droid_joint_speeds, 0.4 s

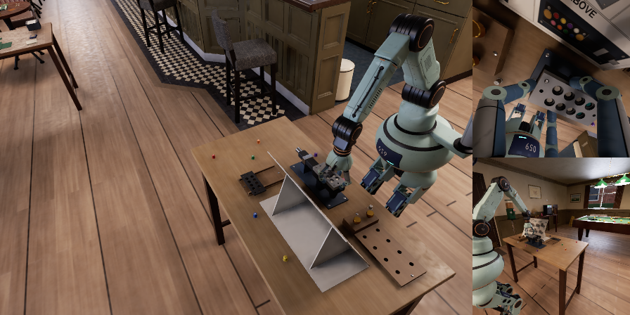R joints -14 25 108 -4 39 104, 444 106 105, 1 -2 -100, 5 -100 2, 62, tips 0 -36 146, 36 21 147, -35 21 147. Torso joints 277. Base. Camera 1058 739 1003, -24 -70 -67, -92 39 -8

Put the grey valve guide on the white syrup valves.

[0.00, 0.00, 0.00, 0.00, 0.00, 0.00, 0.43, 0.000, -0.030, 0.000, 0.017, 0.011, 0.001, -0.018, 0.008, 0.001, 0.000, 0.000, 0.000, 0.000]
